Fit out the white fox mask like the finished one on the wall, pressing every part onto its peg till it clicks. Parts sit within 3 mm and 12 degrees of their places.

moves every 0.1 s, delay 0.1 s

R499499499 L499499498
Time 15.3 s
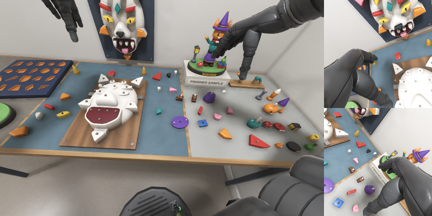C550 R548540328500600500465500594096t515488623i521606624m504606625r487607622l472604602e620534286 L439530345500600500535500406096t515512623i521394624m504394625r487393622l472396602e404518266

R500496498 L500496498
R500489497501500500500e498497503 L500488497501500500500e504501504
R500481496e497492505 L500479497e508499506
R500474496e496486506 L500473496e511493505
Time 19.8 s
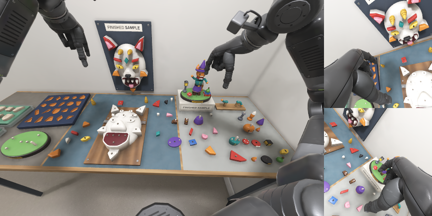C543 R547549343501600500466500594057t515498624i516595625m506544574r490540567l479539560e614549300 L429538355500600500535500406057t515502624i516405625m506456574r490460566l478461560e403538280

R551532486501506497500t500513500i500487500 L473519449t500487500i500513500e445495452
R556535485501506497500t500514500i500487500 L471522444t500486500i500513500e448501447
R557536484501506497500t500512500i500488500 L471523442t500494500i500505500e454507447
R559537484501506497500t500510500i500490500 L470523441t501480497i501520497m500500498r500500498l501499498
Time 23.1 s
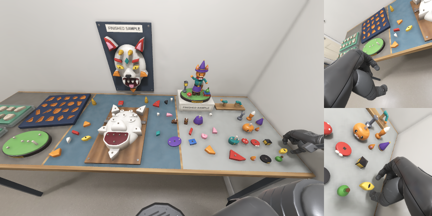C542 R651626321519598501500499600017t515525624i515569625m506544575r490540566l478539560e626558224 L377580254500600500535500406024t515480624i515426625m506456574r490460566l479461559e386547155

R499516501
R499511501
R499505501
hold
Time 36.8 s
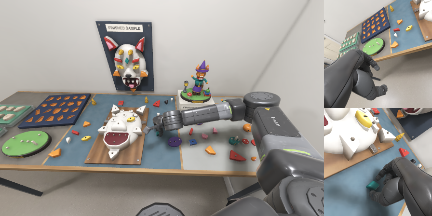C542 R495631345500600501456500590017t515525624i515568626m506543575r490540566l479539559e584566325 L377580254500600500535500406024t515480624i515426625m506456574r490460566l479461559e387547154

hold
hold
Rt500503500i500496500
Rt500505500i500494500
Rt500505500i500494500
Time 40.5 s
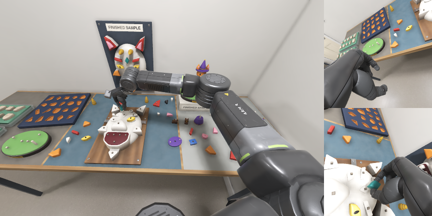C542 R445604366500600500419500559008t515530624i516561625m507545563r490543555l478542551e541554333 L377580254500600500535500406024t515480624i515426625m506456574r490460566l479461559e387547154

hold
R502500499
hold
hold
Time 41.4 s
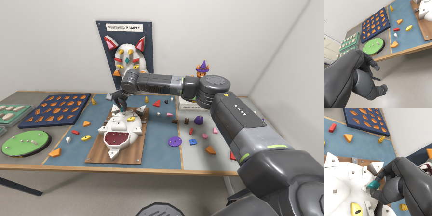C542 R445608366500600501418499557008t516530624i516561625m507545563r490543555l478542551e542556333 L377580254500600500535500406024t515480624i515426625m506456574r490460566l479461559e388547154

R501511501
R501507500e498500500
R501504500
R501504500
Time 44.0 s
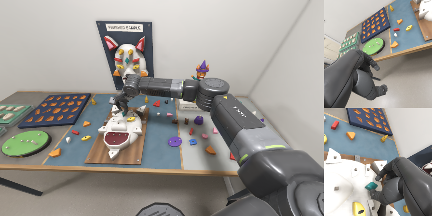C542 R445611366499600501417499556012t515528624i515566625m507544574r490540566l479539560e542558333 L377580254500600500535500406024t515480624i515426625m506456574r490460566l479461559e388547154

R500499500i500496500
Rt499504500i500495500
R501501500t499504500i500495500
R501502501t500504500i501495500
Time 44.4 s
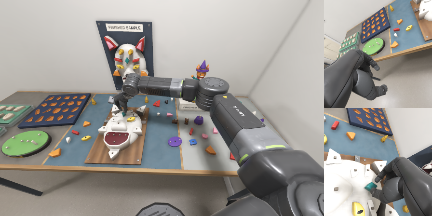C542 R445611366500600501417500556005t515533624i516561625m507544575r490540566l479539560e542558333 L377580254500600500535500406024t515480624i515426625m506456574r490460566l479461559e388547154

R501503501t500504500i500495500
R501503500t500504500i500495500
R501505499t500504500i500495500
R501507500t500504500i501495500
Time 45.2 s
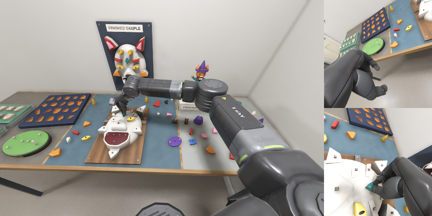C542 R444613366499600501417499556000t514538625i517553626m507544575r490540566l479539560e541559333 L377580254500600500535500406024t515480624i515426625m506456574r490460566l479461559e387547155

R502518501
Rm500500497r500500497l501500497
Rm500500497r500500497
hold
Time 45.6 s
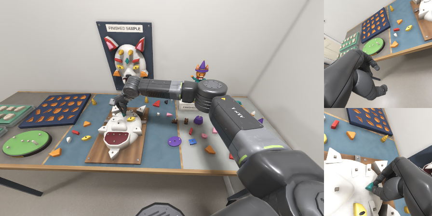C542 R444613367499600502417498556000t514537624i516552626m507544571r490540562l479539556e541560334 L377580254500600500535500406024t515480624i515426625m506456574r490460566l479461559e387547155

Rm500500497r500501498l500501498
R507510499t502507498i501495498m500500498r500501499l500501499
R515497498t501501499i500502499m500500501r500500502l500500501
R528491496t501493500i499509499m499500505r500499503e529490502
R544491494499499499500t500488501i499507499m499500506r500498503e542491501
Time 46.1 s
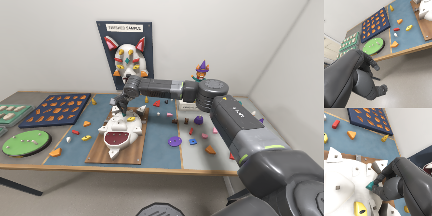C542 R446613366499600501417499555000t515541623i516557627m507544568r490540561l479540555e543559333 L377581254500600500535500406024t515480624i515426625m506456574r490460566l479461559e387547155

R556495490i499509500m500499504r500500502l500500502e556495497
R564498488500498500500i499505500m500500502r500500502e561498493
R568500487500497500500l500500502e566498487
R569500488499497500500r500501502l500500502e567497481
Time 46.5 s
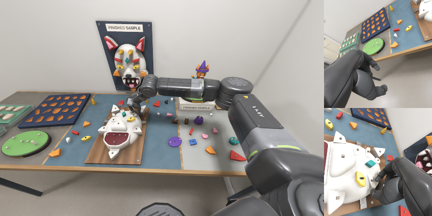C542 R466611362500600501416500554010t515529624i515564625m506544574r490539564l478539557e563557332 L377580254500600500535500406024t515480624i515426625m506456574r490460566l479461559e387547154

R569499488499497500500
R571500488499497500500
R570500488499497500500
R571500488499497499500
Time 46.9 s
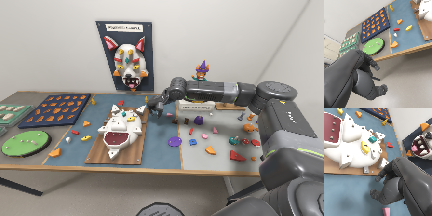C542 R493611357500600501414499551011t515529624i515565625m506544574r490540566l478539559e590556322 L377580254500600500535500406024t515480624i515426625m506456574r490460566l479461559e387547154

R571501488
R570501488500497500500
R565504489
R558510491499498500500
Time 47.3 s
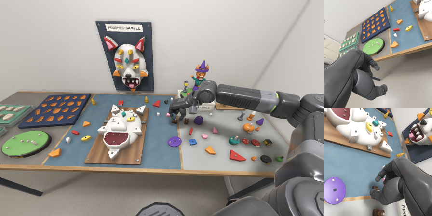C542 R521611352500600501412500548011t515529624i515565625m506544574r490540566l478539559e611556305 L377580254500600500535500406024t515480624i515426625m506456574r490460566l479461559e387547154

R545519493499498499500
R529527496
R514524499
R505514501
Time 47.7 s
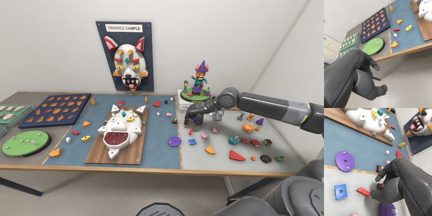C542 R540617349500600501411499546011t515529624i515565625m506544574r490540566l478539559e621556292 L377580254500600500535500406024t515480624i515426625m506456574r490460566l479461559e387547155

R501503501
R500500500
hold
hold
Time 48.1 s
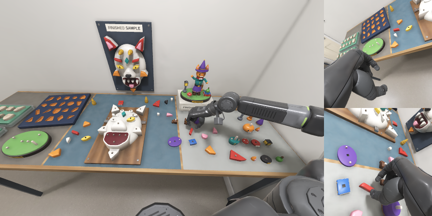C542 R541621349500600500411500546011t515529624i515565625m506544574r490540566l478539559e621556291 L377580254500600500535500406024t515480624i515426625m506456574r490460566l479461559e387547154

hold
R498500502
R498500502
hold
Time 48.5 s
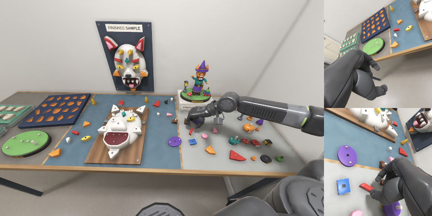C542 R541621349500600500411500546011t515529624i515565625m506544574r490540566l478539559e621556291 L377580254500600500535500406024t515480624i515426625m506456574r490460566l479461559e387547154

hold
R499510501
R499520502
R499525502
R499521502
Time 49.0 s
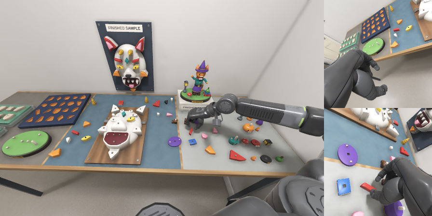C542 R541625349500600500411500546011t515529624i515565625m506544574r490540566l478539559e620557292 L377580254500600500535500406024t515480624i515426625m506456574r490460566l479461559e387547154

R500516501
R500512500
hold
hold
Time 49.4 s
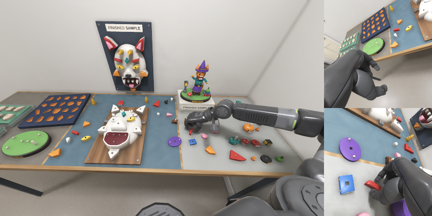C542 R541632349500600500411500546011t515529624i515565625m506544574r490540566l478539559e619558293 L377580254500600500535500406024t515480624i515426625m506456574r490460566l479461559e387547154

R500500501
Rt500505500i500497500
hold
Rt500505500i500497500
Rt500504500i500496500
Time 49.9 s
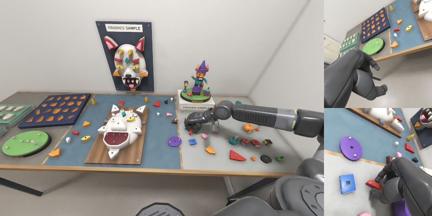C542 R541632349500600500411500546007t515532624i515563625m506544574r490540566l478539559e619558294 L377580254500600500535500406024t515480624i515426625m506456574r490460566l479461559e387547154

Rt500504500
Rt500504500i501496500
Rt500503499i500497499
Rt501507497i501493497m500500497r500500497l501500498
Rt501509497i501491497
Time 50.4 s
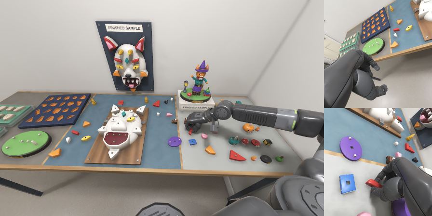C542 R541632349500600500411500546003t515535625i516560626m506544574r490540566l478539559e619558294 L377580254500600500535500406024t515480624i515426625m506456574r490460566l479461559e387547154

Rt501509497m500500497r500500497l501501497
Rt501510497m500500497r500500497
Rm500500497r500500497l501500498
Rm500500497r500500497l500500498
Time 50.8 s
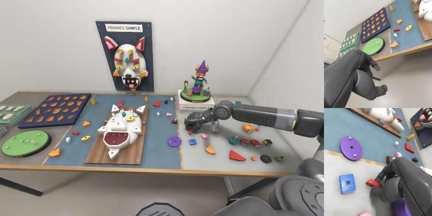C542 R541632349500600500411500546002t515535624i516559625m506544571r490540563l479540556e619558294 L377580254500600500535500406024t515480624i515426625m506456574r490460566l479461559e387547154

hold
Rm500500497r500500497l500500498
R499498501
R499487501m500500497r500501497l500501498
R498475501
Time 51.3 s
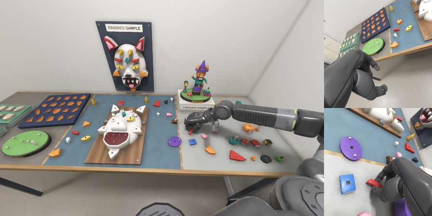C542 R541632349500600500411500546002t515536624i516560625m506545567r490540559l479540553e619558294 L377580254500600500535500406024t515480624i515426625m506456574r490460566l479461559e387547154

R493465503500504500500m500500497l500501498
R483464504500508500500
R466470508500514500500r499501499l500501499e487496521
R449479511499517500500e475498537
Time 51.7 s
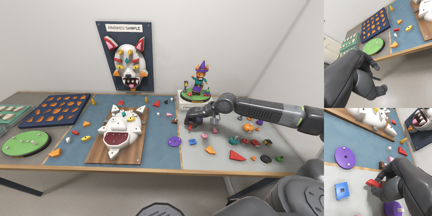C542 R538620350500600501413500550002t515536624i516560625m506545564r490541557l478541551e620557293 L377580254500600500535500406024t515480624i515426625m506456574r490460566l479461559e387547154

R438485514500519500500e463500548
R435489514500521500500r500502500e455503550
R435490514500521500500e448504549
R434490514500522501500e440503547
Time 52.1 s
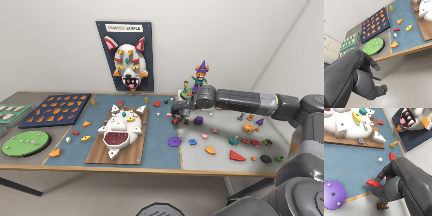C542 R516614354501600500428500570002t515536624i516560625m506545563r490542556l478542551e607557310 L377581254500600500535500406024t515480624i515426625m506456574r490460566l479461559e387547154

R435490514500522501500e432500543
R435490514500521500500
R436490513500520500500
R438490513501520500500
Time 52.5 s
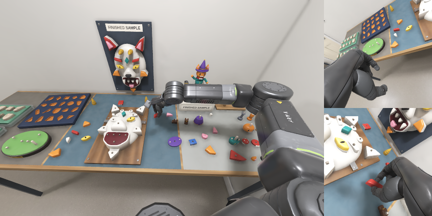C542 R490610359500600500452500588002t515536624i516560625m506545563r490543556l478542551e581557327 L377580254500600500535500406024t515480624i515426625m506456574r490460566l479461559e387547154

R443491511501518501500
R449492510501514500500
R459494508500509500500e450495502
R467494507500505501500
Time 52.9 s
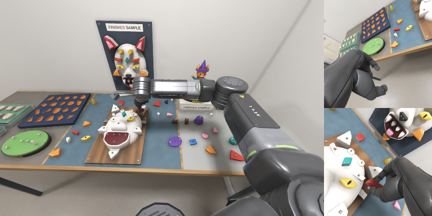C542 R467606364500600500474500597002t515536624i516560625m506545563r490543556l478542551e553557333 L377580254500600500535500406024t515480624i515426625m506456574r490460566l479461559e388547154

R482496505
R493498502
hold
hold
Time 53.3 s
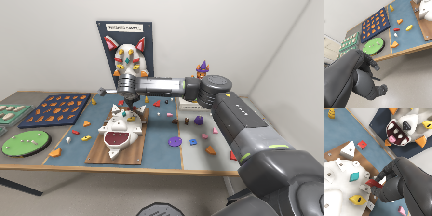C542 R458605366500600500479500598002t515536624i516560625m506545563r490543556l478542551e543556333 L377581254500600500535500406024t515480624i515426625m506456574r490460566l479461559e388547154

hold
R501500500
hold
R503500499
hold
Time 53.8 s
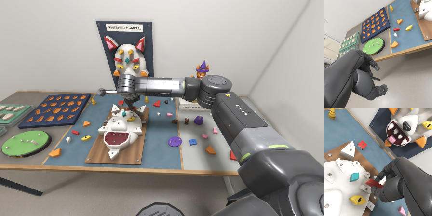C542 R458605366500600500478500598002t515536624i516560625m506545563r490543556l478542551e543556333 L377580254500600500535500406024t515480624i515426625m506456574r490460566l479461559e388547154

hold
hold
hold
R501510500501500500500
R501519499503499500500
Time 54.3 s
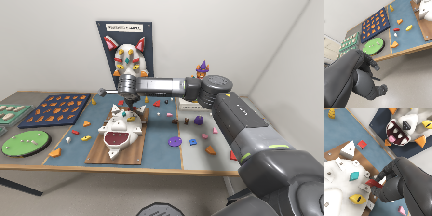C542 R458605366500600500478500598002t515536624i516560625m506545563r490543556l478542551e544556333 L377580254500600500535500406024t515480624i515426625m506456574r490460566l479461559e388547154

R501522499
R501516500501500500500
R501511500
R501507500
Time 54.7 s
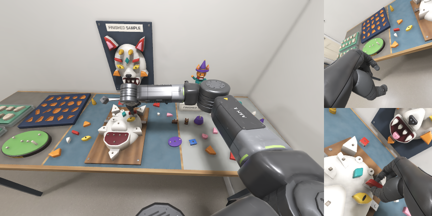C542 R458613365500600502478498598002t515536624i516560625m506545563r490543556l478542551e544560333 L377580254500600500535500406024t515480624i515426625m506456574r490460566l479461559e387547154

R501505501
R501505501
R501505500
R501504500
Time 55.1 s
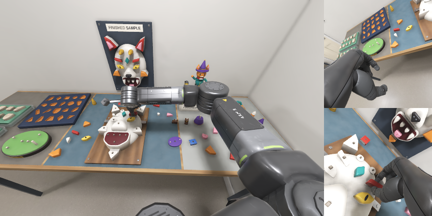C542 R458616365500600502478498598002t515536624i516560625m506545563r490543556l478542551e543561333 L377580254500600500535500406024t515480624i515426625m506456574r490460566l479461559e388547154

R501503500
hold
Rt501509498i502491497
hold
hold
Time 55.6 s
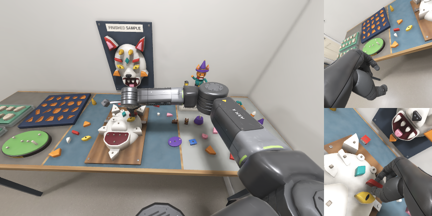C542 R458616366500600503478497598001t515536624i516560625m506545563r490543556l478542551e543562333 L377580254500600500535500406024t515480624i515426625m506456574r490460566l479461559e387547154

R501500500t500504499i500495499
R501499500t500501500i499500500
Rt500499500i499501500
Rt500498500i500501500
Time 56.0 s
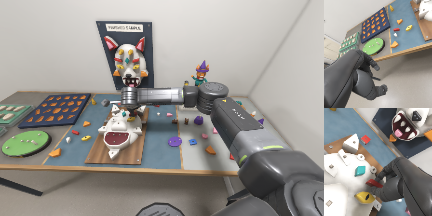C542 R458616365500600503478497598002t515536624i516560625m506545563r490543556l478542551e543562333 L377580254500600500535500406024t515480624i515426625m506456574r490460566l479461559e387547154

Ri500501500
Rt500497500i500502500
Rt500496500i500504500
Rt500495500m500500502r500499501l500499501
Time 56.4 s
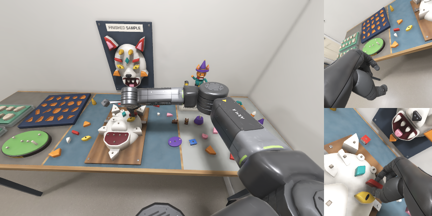C542 R458616365500600502478498598006t515533625i515563625m506545563r490543556l478542551e543562332 L377580254500600500535500406024t515480624i515426625m506456574r490460566l479461559e388547154

Rm500498504r500500503
Rm500499507r500499504l501498505
Rt500498500r500499503l501499503
R501498500m500500504r500499502
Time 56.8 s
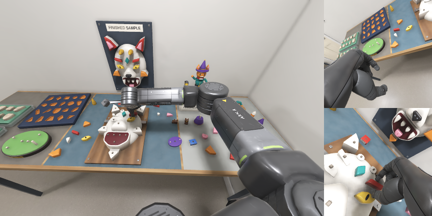C542 R458616365500600502478498598010t515529624i516566626m506543568r490542560l478540554e543562332 L377580254500600500535500406024t515480624i515426625m506456574r490460566l479461559e388547154

R501495500t500498500m500500502r500500502l500500502e500495500
R501491500t500502500i500497500m500500504r500498506l500499505e498491501
R501488501t500505500i500495500e499491501
R501488501499500500500i500495500
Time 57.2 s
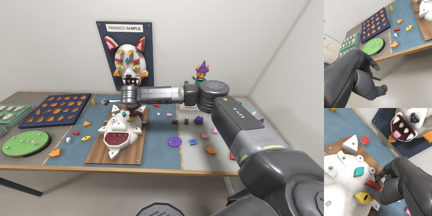C542 R458614365500600502478498598010t515529624i516565626m507543573r490541564l478539558e543560333 L377581254500600500535500406024t515480624i515426625m506456574r490460566l479461559e387547154

R501491503498500500500t500504500i500494500r500500501
Rt500504500i500494500
R501500502499500500500t500504500i501494500
R500501500t500504500i501494500
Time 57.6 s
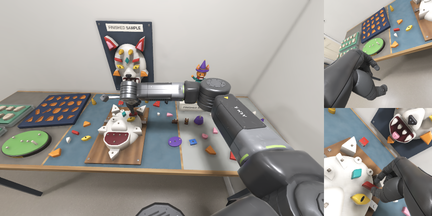C542 R459611366500600501478499598000t515535624i516558626m506543574r490540566l478539560e543558333 L377580254500600500535500406024t515480624i515426625m506456574r490460566l479461559e388547154

R500503500t500504500i501494499
R501505500t500504500
R502507501t500504500
R502508501t500502500
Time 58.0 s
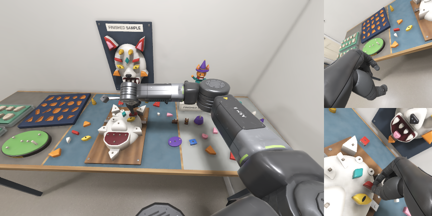C542 R458613366500600500478500598000t515539625i517552625m506543574r490540566l478539560e543559333 L377580254500600500535500406024t515480624i515426625m506456574r490460566l479461559e388547154

R501510500t500505498i500495499m500500499r500500499l501500499
R501513501t501508497i501492498m500500497r500500497l501500497
R501517501
R502519501m500500497r500500497
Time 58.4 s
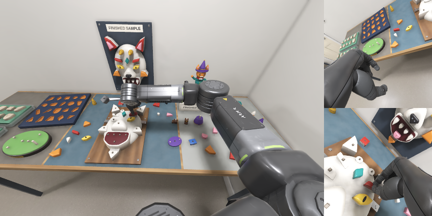C542 R458614367499600502478498598000t515539624i517550625m506543572r490540564l479539558e543560333 L377580254500600500535500406024t515480624i515426625m506456574r490460566l479461559e387547155

R502519500m500500497r500500497l500500498
hold
Rm500500497r500501498l500501498
hold
hold
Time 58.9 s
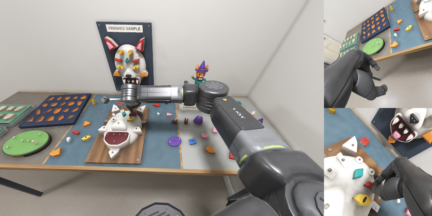C542 R457614368499600502478498598000t515538624i517549625m507543568r490540561l479540555e542561334 L377580254500600500535500406024t515480624i515426625m506456574r490460566l479461559e387547156

R508505505498499498500t501507498i501497499m500501500
R514494511498498498500t501498500i499507501m500500503r500500502l500500502
R525494522499496497500t500487500i498519501m500500506r500499503l500499504
R534497531501493497500t499484500i497526502m500500506r500498503e527493501
